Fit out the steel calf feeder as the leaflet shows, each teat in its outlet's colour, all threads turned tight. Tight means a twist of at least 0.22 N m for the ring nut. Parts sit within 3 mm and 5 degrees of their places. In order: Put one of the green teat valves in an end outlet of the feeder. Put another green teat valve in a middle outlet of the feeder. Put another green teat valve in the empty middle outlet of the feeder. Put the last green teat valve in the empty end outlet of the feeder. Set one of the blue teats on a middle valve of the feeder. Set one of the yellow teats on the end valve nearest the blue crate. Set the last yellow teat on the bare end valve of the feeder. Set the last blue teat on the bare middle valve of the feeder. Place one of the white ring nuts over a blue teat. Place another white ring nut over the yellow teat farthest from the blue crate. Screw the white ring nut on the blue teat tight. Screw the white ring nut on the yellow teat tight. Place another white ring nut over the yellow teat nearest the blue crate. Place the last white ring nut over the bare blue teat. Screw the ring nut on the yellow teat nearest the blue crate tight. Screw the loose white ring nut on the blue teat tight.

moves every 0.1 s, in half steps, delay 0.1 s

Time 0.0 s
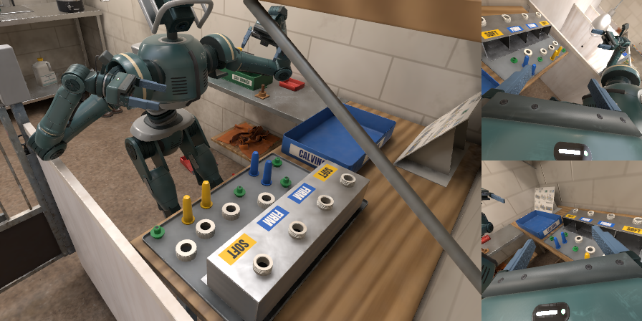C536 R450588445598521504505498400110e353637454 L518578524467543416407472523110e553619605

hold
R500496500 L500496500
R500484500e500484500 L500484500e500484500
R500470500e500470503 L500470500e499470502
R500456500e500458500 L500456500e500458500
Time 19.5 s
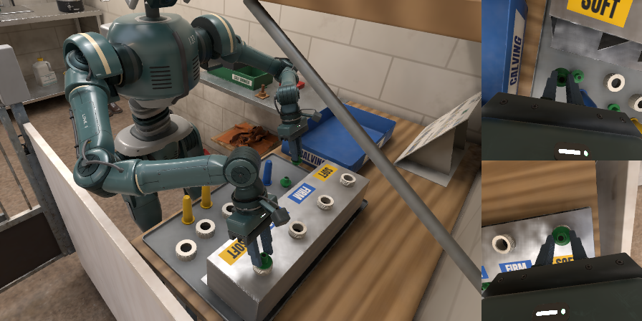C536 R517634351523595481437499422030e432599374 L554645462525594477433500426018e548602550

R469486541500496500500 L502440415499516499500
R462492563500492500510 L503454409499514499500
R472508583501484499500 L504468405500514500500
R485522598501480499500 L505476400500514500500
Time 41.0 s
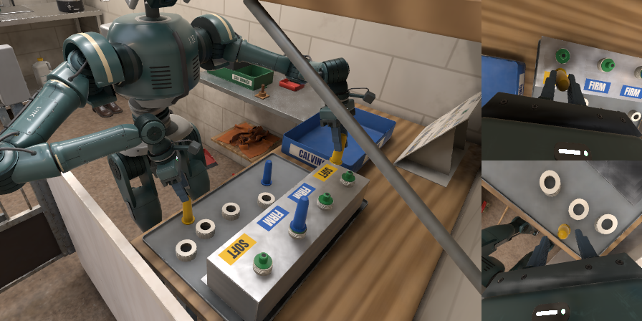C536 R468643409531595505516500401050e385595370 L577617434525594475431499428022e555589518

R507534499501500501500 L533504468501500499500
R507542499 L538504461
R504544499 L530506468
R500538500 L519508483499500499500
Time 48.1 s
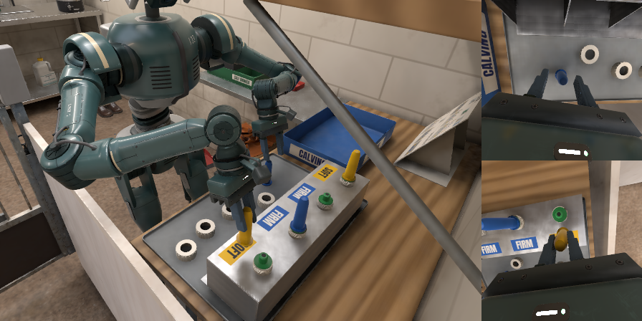C536 R508617358524595481438500422022e423588368 L531642456519594473418500442050e550603539

L484506506
hold
L500500500
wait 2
L503510497500500500492
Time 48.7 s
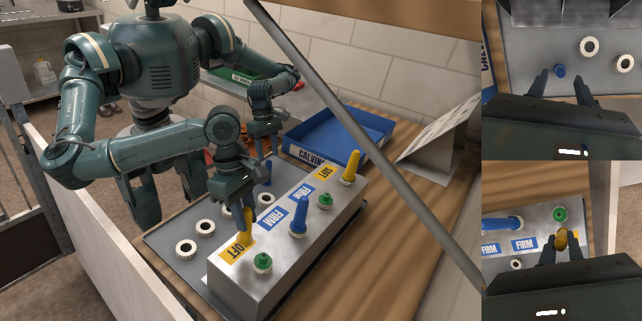C536 R508617358524595481437500422022e423588368 L528643458519594473418500443050e549604539

L504520496
L505534493
L505542493501500499500
L504544496
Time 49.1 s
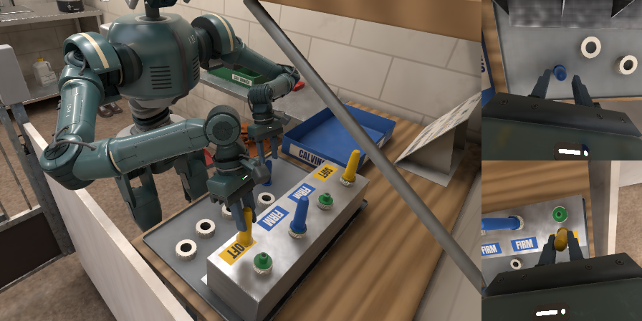C536 R508617358524595481437500422022e423588368 L529647457519594473418500443042e549606540

L503538497
L500532500
L500524500500500500479
L500514500
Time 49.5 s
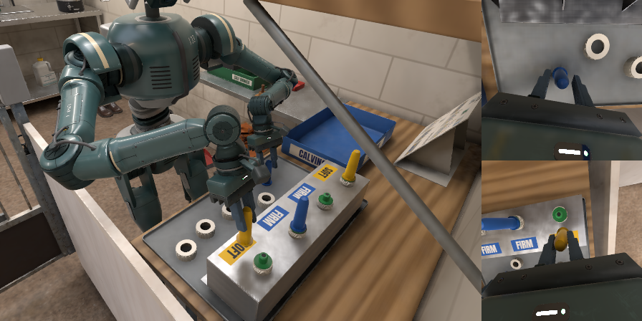C536 R508617358524595481437500422022e423588368 L529655456519595474418501443042e547609540

L500508500
hold
hold
hold
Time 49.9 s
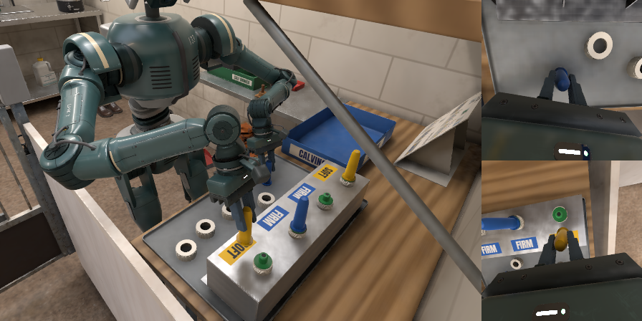C536 R508617358524595481437500422022e423588368 L529657456519595473418500443024e546609540

hold
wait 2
R512500492 L500490500
R525502483 L501476499
R540502473 L509454486
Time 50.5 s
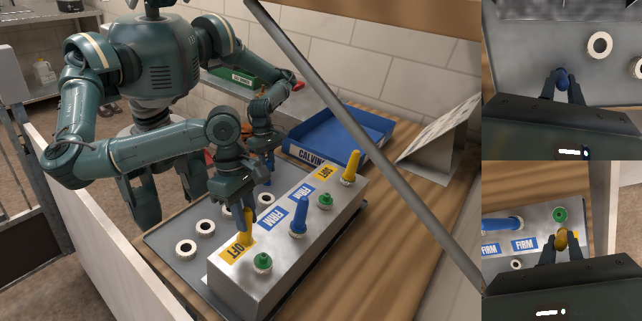C536 R509617357524595481437500422022e424588368 L529657456519595474418501443022e547609540

R545502466 L516436473
R534506472 L525426456500502500500
R522510483 L533422444
R512512492 L537426436499502501500
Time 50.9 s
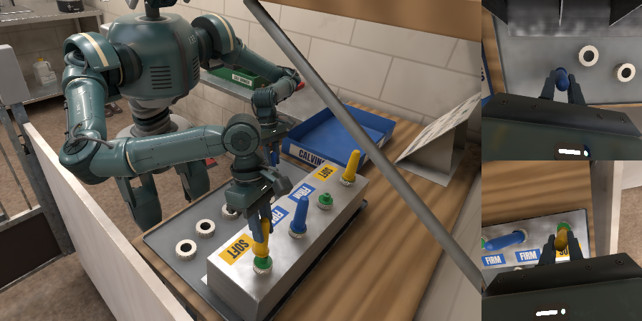C536 R517618352524595481437500422022e432586370 L533644451519595473418501443022e549606534

R503514497 L540432430
R500520500 L544442423500502500500
R500524500 L546450419
R500532500 L548456418
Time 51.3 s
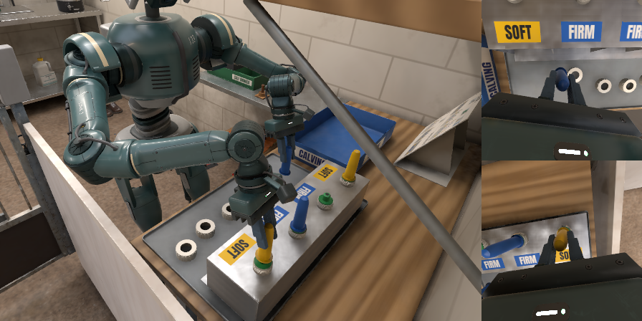C536 R518620350524595481437500422023e433587371 L541630436518595473417500444022e552600519

R500536500501500501497 L550460418
R500522500 L547462424
L541466435499502499500
L530476452
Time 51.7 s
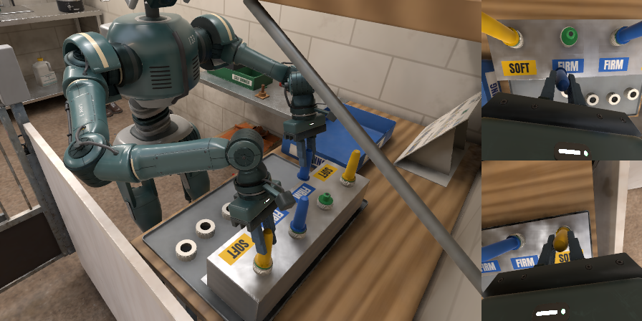C536 R518625351524595480438500422024e432589371 L552621418518595473417500445022e551593503

L519486470
R500508500500500500505 L509496486
hold
L501502499
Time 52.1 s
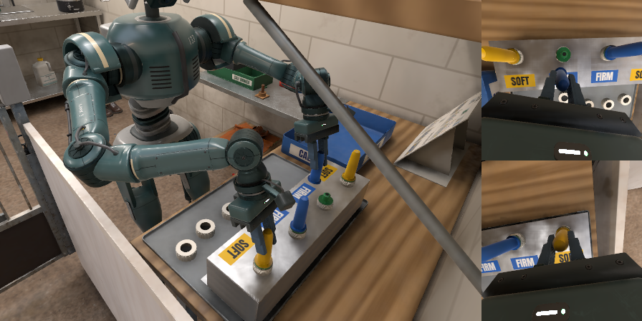C536 R518625351525595480437500422024e432589371 L556617411518594473416500446022e550589497

hold
hold
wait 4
L503502497
hold
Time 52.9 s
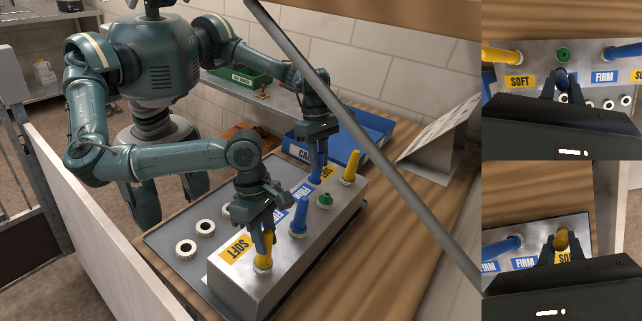C536 R518625351525595480438500422025e432589371 L556617411518594472416500445022e550589497

hold
hold
L509500489
L517502477
L525504462501500501500
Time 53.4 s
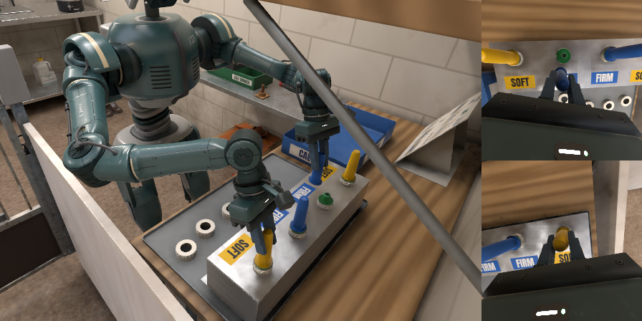C536 R518625351525595480438500422025e432589371 L557617410518594472416500445022e549589496

L530504452
L524506460
L516510475
L508512488
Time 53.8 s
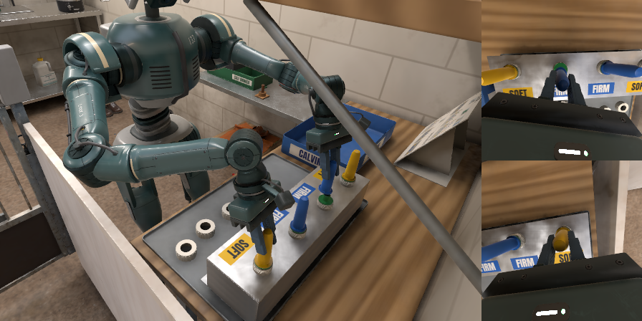C536 R518625351525595480437500422025e432589371 L562618402517595473416500445022e546586488

L503516495
L501522499
L500524500
L500532500
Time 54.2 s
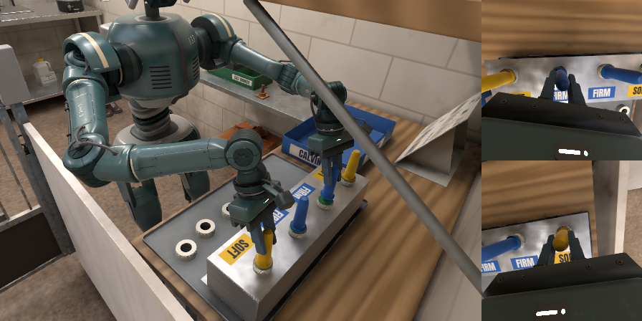C536 R518625351525595480437500422025e432589371 L563621400518594473416500445023e545586487

L501534499501500501497
L503526500
L500508500500500500505
hold
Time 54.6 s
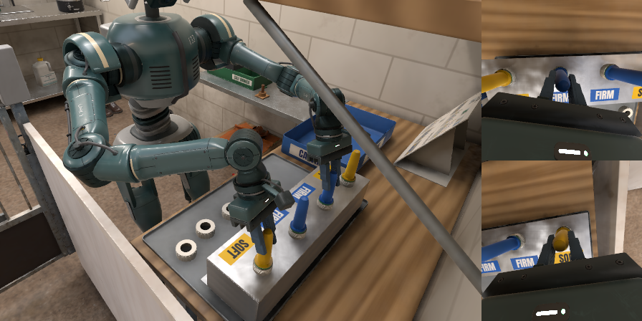C536 R518625351525595480437500422025e432589371 L563625400518595473416500445024e545588488

hold
hold
hold
R500506500501500501517 L501508499501500501517
L501506499
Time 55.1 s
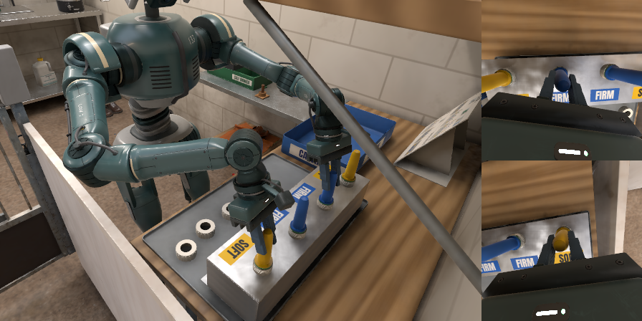C536 R518625351525595480437500422025e432589371 L563625400518594473416500445025e545588488

R501500499 L501500499
R500494500 L499492501
R499492501 L499492501
R497492503 L498492504
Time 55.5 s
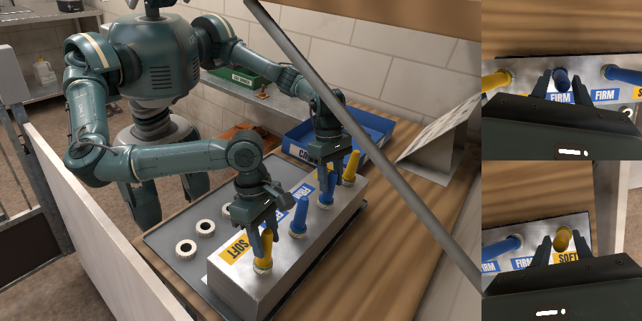C536 R518625351524595481438500422042e432589371 L563625400517595473416500445042e545588488

R487488509 L490488516
R473486521500500500534 L480484531499500499534
R458496540499498499500 L459498547495502497500
R447510558496496496500 L443516556490506495500
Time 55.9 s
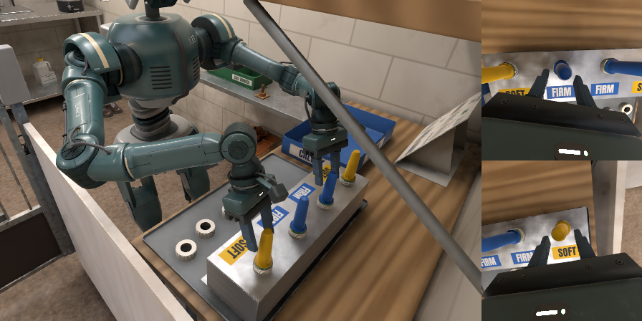C536 R514622354525595480438500422052e429588370 L560622405518594472416500446052e547589491

R443534566496494493500 L434538558486510493500
R446552569495492491500 L430552554484510490500
R449564572495492491500 L429562552484510490500
R449562572494492490500 L430564551485510492500
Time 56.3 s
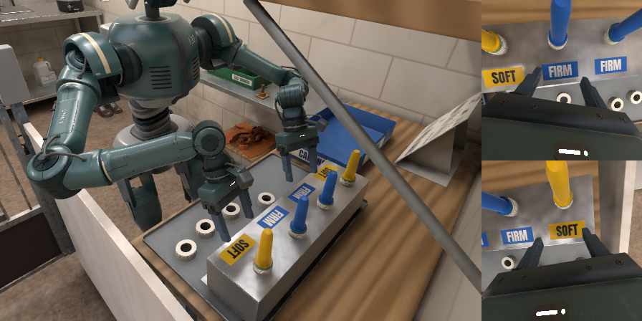C536 R503630368531592478441500419076e415594368 L545631417522589461413500451076e550598507

R449562572494492490500 L435572550489508494500
R450560571495492491500 L441576544490506495500
R450562571495492491500e448522511 L448580538495504497500
R450560571494492490500 L458576531497502497500
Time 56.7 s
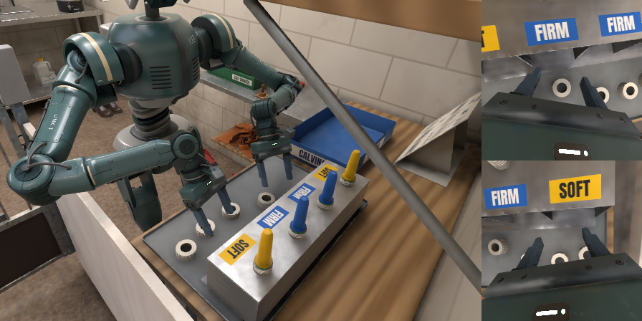C536 R492644383539589475446500416076e402601370 L532646428523584452410500456076e548608521

R453556565495492491500 L472558522
R458548558496494493500 L484536512
R470536542498496494500 L494516505
R481522524497496497500
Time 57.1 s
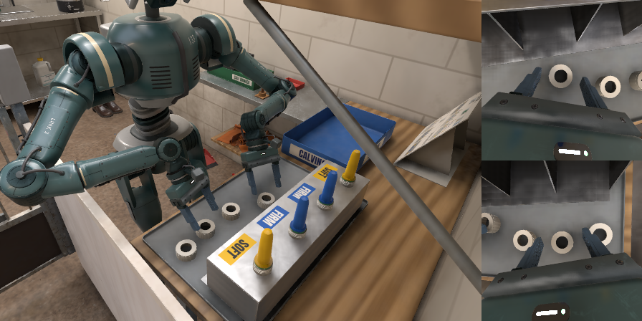C536 R482655397546585474451500413076e392607373 L526657432524584451410500456076e545614526

R492510509499498499500
hold
R500500500
hold
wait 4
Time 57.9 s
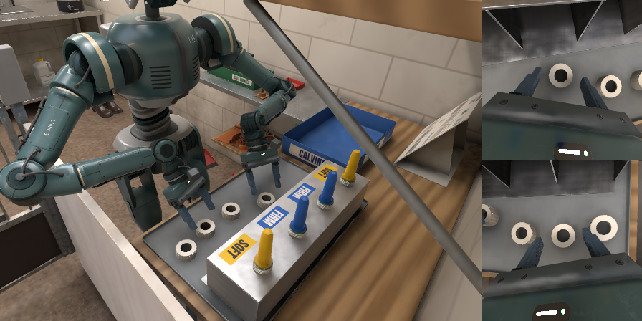C536 R481657399548584474452500413076e390608375 L526657432524584451410500456076e544615527

L499500501
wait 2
L500500500
R500502500500500500492 L501502499500502500492
R504512499 L502512496
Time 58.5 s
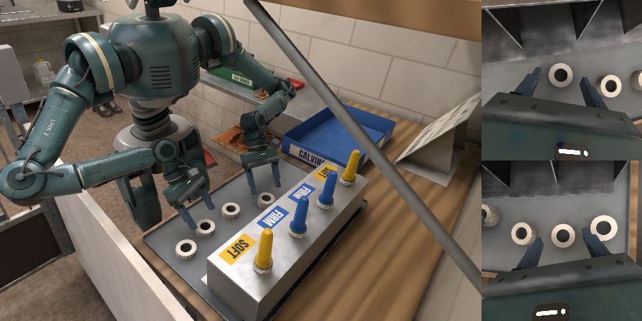C536 R481657399548584474452500413076e390608375 L526657432524584451410500456075e544615527

R507526496 L503522492
R509536495 L502532490
R509538495 L503536492
R504534496 L503534495
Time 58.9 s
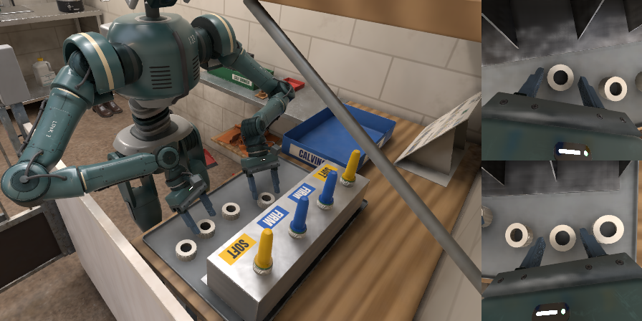C536 R482663398547584474451500413068e391610376 L527662430523584451410500457068e543616526

R501526499500500500480 L501526499500500500480
R500516500 L500516500
R500508500 L500508500
hold
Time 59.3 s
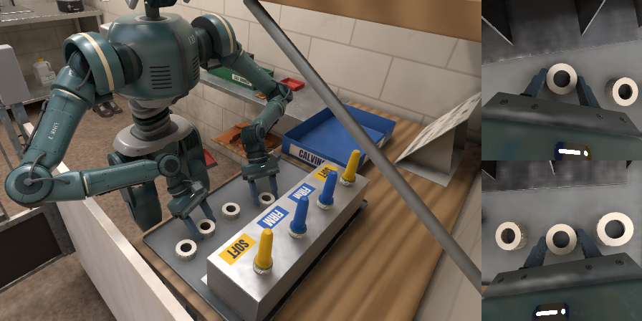C536 R483668398547584474452500413055e391612377 L527667430523584451410500457055e542618526

L500502500
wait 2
R500500500500500500490 L500502500499500501490
hold
L500502500500500500500
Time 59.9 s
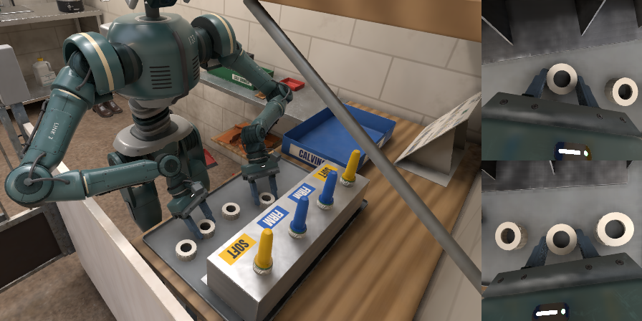C536 R483668398548584474452500413054e391612377 L527667430523584451410500457054e542618526

hold
hold
R500488500 L500490500
R501472499500498500500 L501474499500498500500
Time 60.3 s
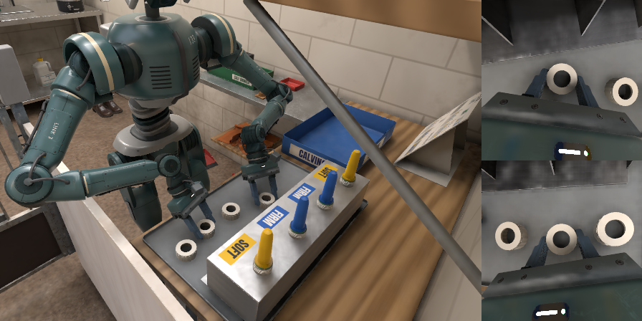C536 R483667398547584474452500413053e391612377 L527667430523584451410500457054e542618526

R507448493500490500500e501468480 L507450493500488500500
R512432487500480500500 L516436488500476500500
R518422481500470500500 L522430483500468500500
R521418479500464500500 L524430482500464500500
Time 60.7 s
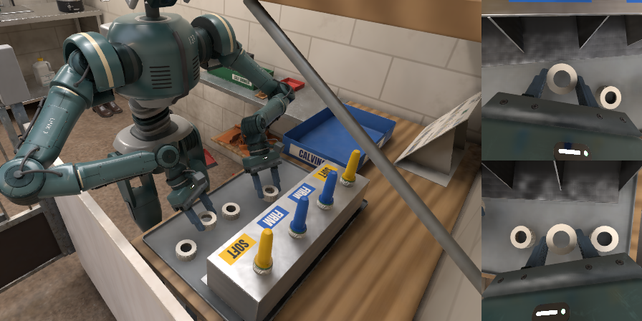C536 R485655396550584479461500408053e391606373 L529656428529584454415500447054e543616523

R521416476500464500500 L524430482500462500500
R521416476500464500500 L525432483500462500500e511468443
R523418474500462500500 L525432483500462500500e521446442
R524422473500462500500 L525432483500462500500e521436442
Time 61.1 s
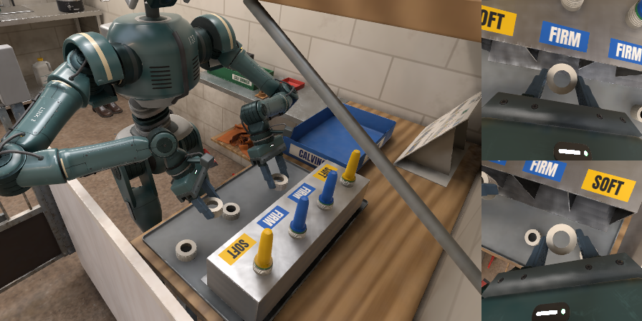C536 R489637391554584493487500401053e389595369 L535641424540584464434500425054e544613512

R526430466500464500500 L524432484500462500500e518432444
R531436459500464500500 L524432484500462500500e515426447
R537444454499462499500 L525434483500462500500e509424450
R542450447499462499500 L527438482500462500500e503424452
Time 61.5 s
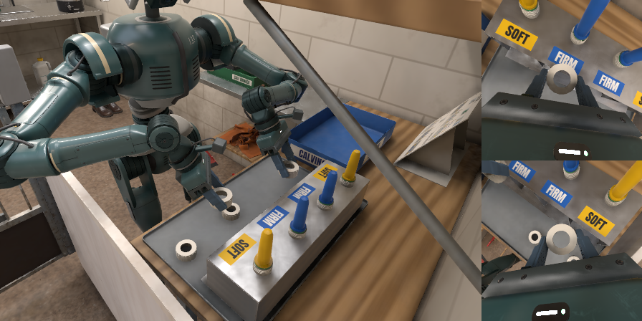C536 R496622383554584508515500401053e392587366 L540626421549584477457500409054e548598499

R546462438500464500500 L528442478500464500500e500426457
R553468430500462500500 L531448475499464499500e493428456
R556472424497462500500 L534456472500462500500e488428460
R556474424497464500500 L537462470500462500500e481430458
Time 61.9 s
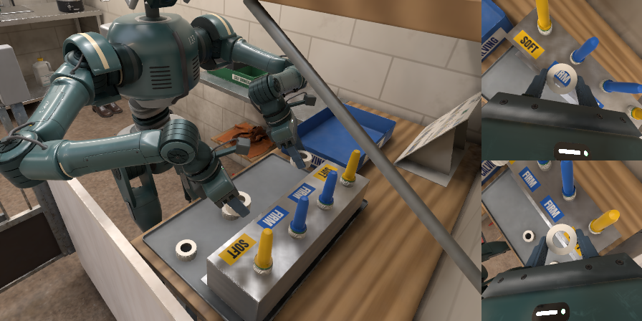C536 R506614369549584524542501409053e404585365 L546615416554584491484500401054e548582489

R550478429497468500500 L540468467499464499500
R544480435499470499500 L543476464499464499500
R534484448499476499500 L548484458500464500500
R523490466497486500500 L549490456499466499500
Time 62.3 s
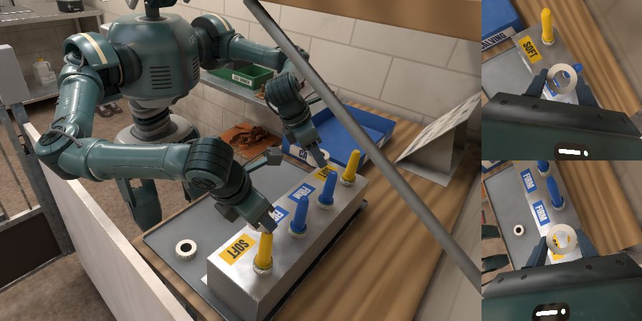C536 R516609355543583535563500422053e424581367 L556609408554584507512500401054e542571479

R511496482497494500500 L539494466499474499500e449460449
L527498476499482499500
L516496488499490499500
L504502496
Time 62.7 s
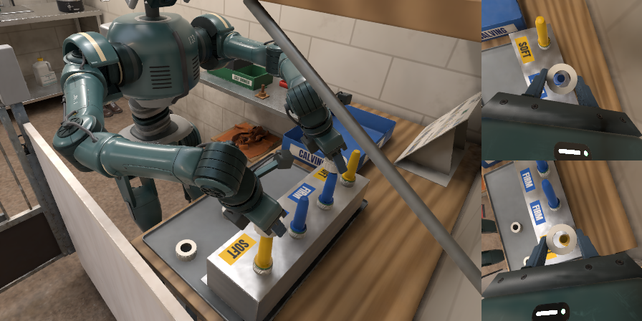C536 R518608352541584536566499425053e432577369 L563608402552584516530500405054e531565468

R500502500
hold
hold
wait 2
R500512500500500503500 L500514500
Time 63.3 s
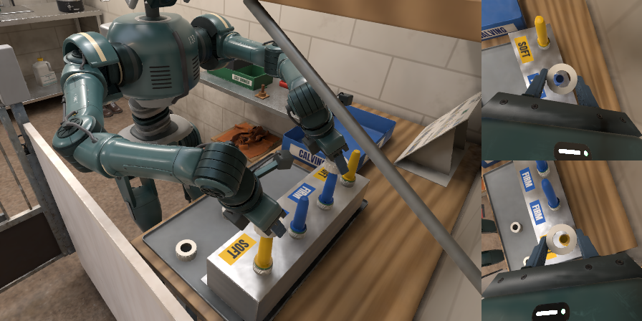C536 R518608352541584536566499425053e432577369 L563608401552584516530500405054e530565467

R501526499 L501526501500498500500
R501540499 L503538500
R500548500 L501548499
R500562500 L499564499
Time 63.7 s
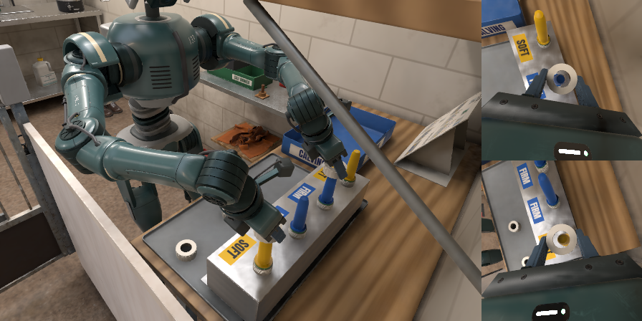C536 R518613352540584536566500425053e432579369 L564613402552584517531500405054e530568467

R500572500 L500572500
R500570500 L500570500
R500560500 L500562500
R500542500 L500542500
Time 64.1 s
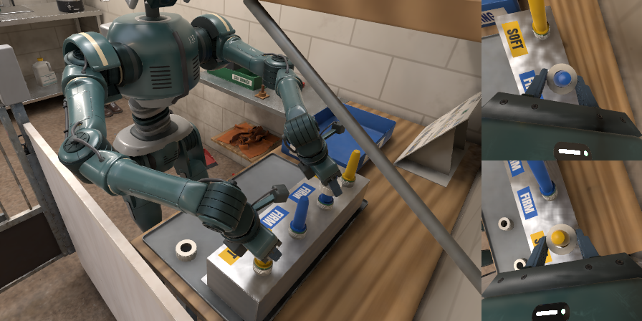C536 R518627352540584536566500425053e431586370 L564627401552584517531500405054e529575467

R500526500 L500526500
R500518500 L500520500
R500516500 L500518500
R500516500 L500514500
